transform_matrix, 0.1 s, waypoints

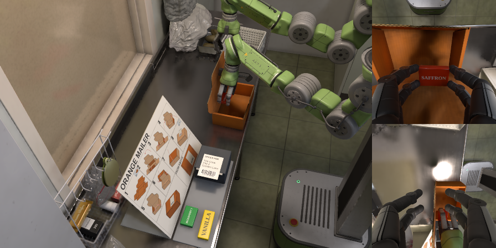R 594 -207 1019, 0 10 -99, -100 2 0, 45, tips 18 -30 147, 18 31 146, -18 31 147, -18 -30 146. L 556 -33 909, 9 9 -99, 6 99 10, 58, tips 18 37 146, 18 -37 146, -18 -37 146, -18 37 146. Base. Camera 350 1057 1998, 23 -62 -75, -96 -29 -5
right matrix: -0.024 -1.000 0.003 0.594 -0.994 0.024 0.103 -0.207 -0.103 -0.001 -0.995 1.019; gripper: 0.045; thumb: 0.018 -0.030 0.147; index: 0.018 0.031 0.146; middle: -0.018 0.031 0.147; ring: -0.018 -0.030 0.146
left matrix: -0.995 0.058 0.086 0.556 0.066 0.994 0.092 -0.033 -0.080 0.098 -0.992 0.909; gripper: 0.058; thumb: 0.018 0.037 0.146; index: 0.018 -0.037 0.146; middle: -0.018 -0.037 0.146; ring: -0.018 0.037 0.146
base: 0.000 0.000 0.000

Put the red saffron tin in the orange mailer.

right matrix: -0.024 -1.000 0.003 0.594 -0.994 0.024 0.102 -0.206 -0.102 0.000 -0.995 1.020; gripper: 0.043; index: 0.018 0.030 0.147
left matrix: -0.994 0.064 0.092 0.560 0.072 0.994 0.087 -0.034 -0.086 0.094 -0.992 0.901; gripper: 0.043; thumb: 0.018 0.020 0.143; index: 0.018 -0.013 0.141; middle: -0.018 -0.013 0.141; ring: -0.018 0.013 0.140
